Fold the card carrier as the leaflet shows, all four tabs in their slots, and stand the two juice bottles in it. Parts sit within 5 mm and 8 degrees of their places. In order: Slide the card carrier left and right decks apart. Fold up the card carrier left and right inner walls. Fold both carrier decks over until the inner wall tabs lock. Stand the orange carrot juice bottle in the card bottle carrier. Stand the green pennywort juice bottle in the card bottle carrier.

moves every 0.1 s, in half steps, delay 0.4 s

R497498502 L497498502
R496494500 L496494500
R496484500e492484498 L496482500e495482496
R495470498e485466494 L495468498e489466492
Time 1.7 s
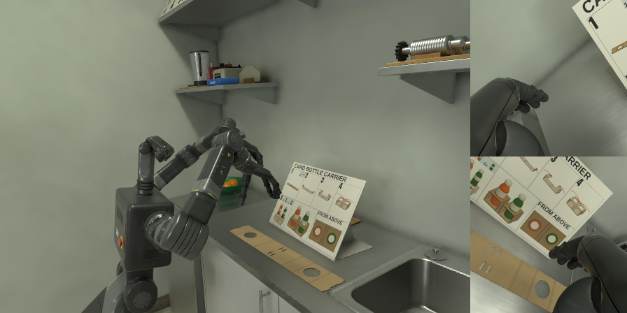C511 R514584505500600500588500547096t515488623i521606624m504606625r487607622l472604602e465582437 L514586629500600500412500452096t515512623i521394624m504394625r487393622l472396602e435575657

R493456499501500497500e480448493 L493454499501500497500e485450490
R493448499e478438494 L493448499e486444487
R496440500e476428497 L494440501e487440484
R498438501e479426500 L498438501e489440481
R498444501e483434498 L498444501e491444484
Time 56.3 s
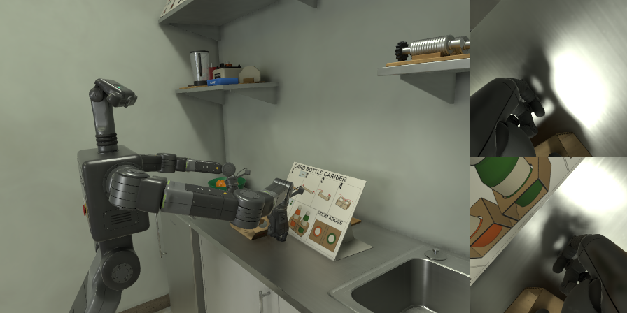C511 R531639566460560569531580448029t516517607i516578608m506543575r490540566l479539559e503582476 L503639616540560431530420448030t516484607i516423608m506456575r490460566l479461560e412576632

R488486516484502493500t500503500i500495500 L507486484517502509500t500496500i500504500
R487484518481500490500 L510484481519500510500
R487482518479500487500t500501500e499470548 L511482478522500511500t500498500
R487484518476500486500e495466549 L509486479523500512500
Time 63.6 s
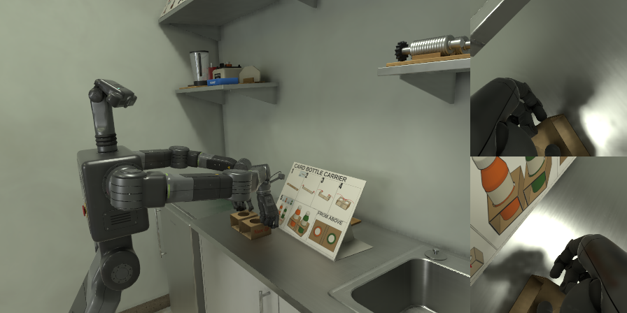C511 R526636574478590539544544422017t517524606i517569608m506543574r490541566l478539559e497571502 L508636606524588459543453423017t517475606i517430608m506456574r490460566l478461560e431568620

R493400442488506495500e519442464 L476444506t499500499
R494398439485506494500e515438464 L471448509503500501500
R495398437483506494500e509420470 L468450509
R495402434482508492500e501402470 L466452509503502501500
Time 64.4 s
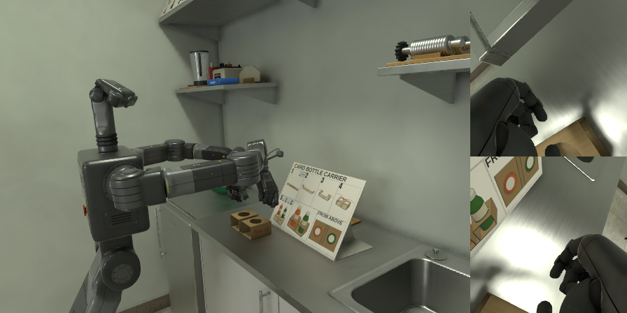C511 R526607558486595528542532415017t517524606i517569608m506543574r490541566l478539559e503555491 L502622609523589461544455422018t517476606i517430608m506456574r490460566l478461560e426560625

R504412425474512489500e459400488 L465452508503500501500
R503418432476510490500e457410492 L469456506
R500432443482508492500e465434494 L473462506501502502500
R500458463488506495500e480464497 L483476503
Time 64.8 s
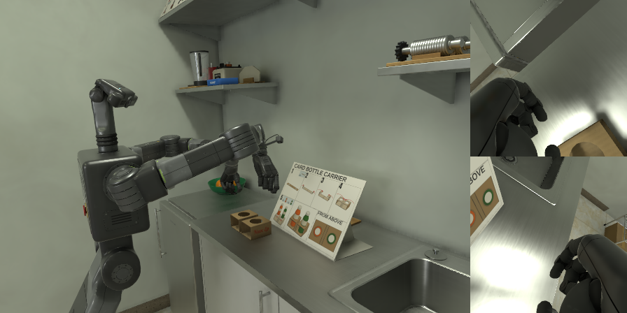C511 R527590544493599515538516409017t517524606i517569608m506543574r490541566l478539559e501534485 L495613611521590462543456421018t517476606i517430608m506456574r490460566l478461560e421555629

R500482484
hold
hold
R499498498
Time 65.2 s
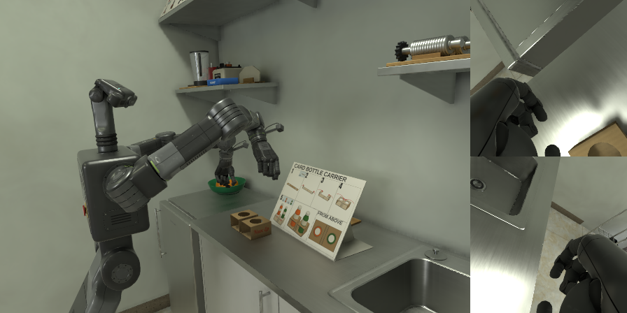C511 R528577532499600502533503406017t517524606i517569608m506543574r490541566l478539559e494517482 L490606612521590463543457421018t517476606i517430608m506456574r490460566l478461560e416552632

hold
hold
R496496497 L497498499
L497498499
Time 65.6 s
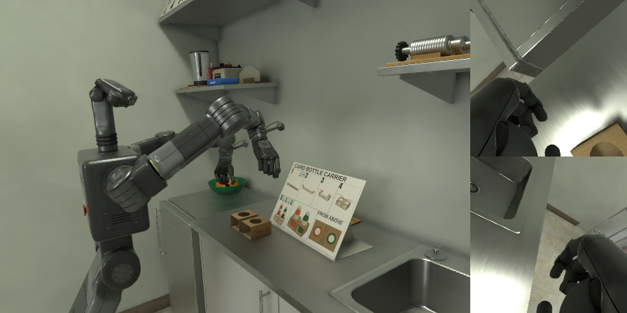C511 R528575530500600500532500405017t517524606i517569608m506543574r490541566l478539559e493516482 L490605612520590462543457421018t517476606i517430608m506456574r490460566l478461560e416551632

R496498497
hold
hold
hold
Rt500499501i500501502m500500501
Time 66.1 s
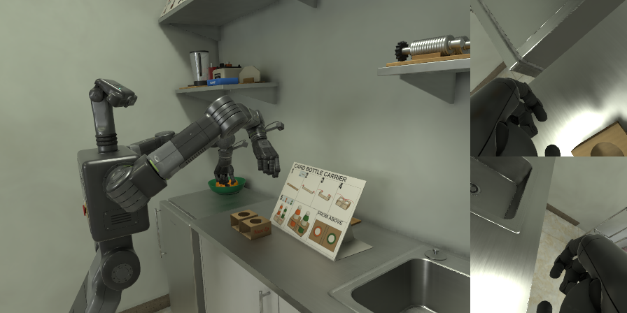C511 R528574530500600500532500405017t517524606i517569608m506543574r490541566l478539559e493515482 L489605612520590462543457421018t517476606i517430608m506456574r490460566l478461560e415551632

Rt501494509i500509511m499501512
Rt502481517i501522517m498513534
Rt499470516i504531514m499544548
Rt498470508i506525505m501558538
Rt498482501i506513499m502549517
Rt498492498i504504499m502527502
